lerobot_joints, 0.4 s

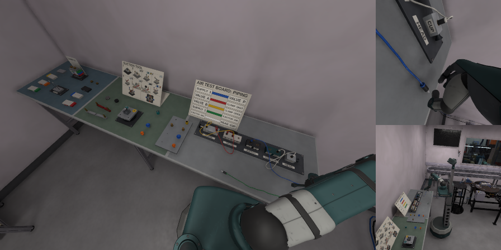R joints 51 69 100 -36 -47, 411 -461 901, -16 -51 -85, 96 -27 -2, 12, tips 18 28 106, 17 66 108, 6 44 74. Torso joints 858. Base. Head 18 55. Camera 9 195 1800, 55 18 -82, 31 -95 0
{"j1.pos": 51.3, "j2.pos": 68.9, "j3.pos": 100.4, "j4.pos": -35.8, "j5.pos": -46.9, "grip.pos": 13, "thumb_x.pos": 17.6, "thumb_y.pos": 27.8, "thumb_z.pos": 106.2, "index_x.pos": 17.4, "index_y.pos": 66.2, "index_z.pos": 107.7, "middle_x.pos": 6.1, "middle_y.pos": 43.7, "middle_z.pos": 74.2, "t1.pos": 858.4, "forward.pos": 0.0, "left.pos": 0.0, "turn_left.pos": 0.0, "pan.pos": 17.9, "tilt.pos": 54.9}

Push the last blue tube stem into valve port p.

{"j1.pos": 51.4, "j2.pos": 74.6, "j3.pos": 95.7, "j4.pos": -36.9, "j5.pos": -47.1, "grip.pos": 13, "thumb_x.pos": 17.3, "thumb_y.pos": 27.4, "thumb_z.pos": 106.5, "index_x.pos": 17.1, "index_y.pos": 66.5, "index_z.pos": 108.1, "middle_x.pos": 6.0, "middle_y.pos": 43.8, "middle_z.pos": 74.4, "t1.pos": 858.4, "forward.pos": 0.0, "left.pos": 0.0, "turn_left.pos": 0.0, "pan.pos": 17.9, "tilt.pos": 54.9}
